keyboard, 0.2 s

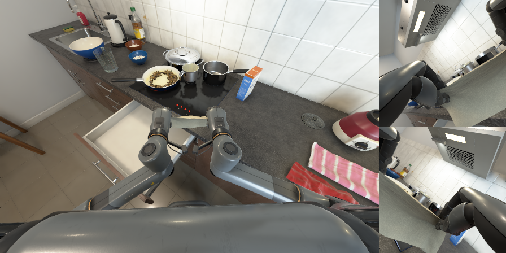R 84 432 354, -2 75 67, -1 -67 75, 0, tips 16 36 125, 24 50 125, 6 51 126, -13 48 121. L -92 432 353, -2 74 67, 2 67 -74, 0, tips 17 -37 124, 24 -52 125, 6 -50 126, -13 -48 121. Base. Head -2 55. Camera 1489, 0 82 57, 100 0 0

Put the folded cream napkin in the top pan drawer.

B 0 0 7.3
